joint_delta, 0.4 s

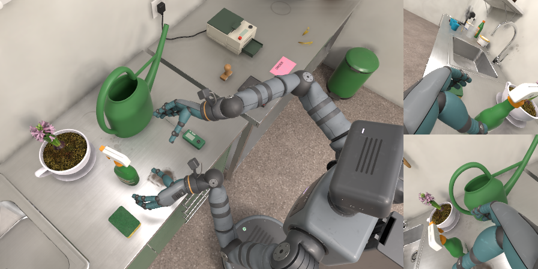R joints 102 21 -87 90 -122 55 -48, 571 94 269, 25 82 -51, 90 -39 -19, 96, tips 15 -12 123, 21 106 124, 4 106 125, -13 107 122, -28 104 102. L joints 23 8 -22 115 -51 -95 123, 526 245 145, 91 15 -38, 16 -99 -1, 88, tips 15 4 124, 21 -99 126, 4 -98 125, -12 -99 122, -28 -99 105. Torso joints 755. Camera 239 379 1037, 26 -39 -89, -78 -62 4

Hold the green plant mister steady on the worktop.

R451354516251675425256500 L549546456397600511562501t500500500i500501499m500501500r500500500l500500500
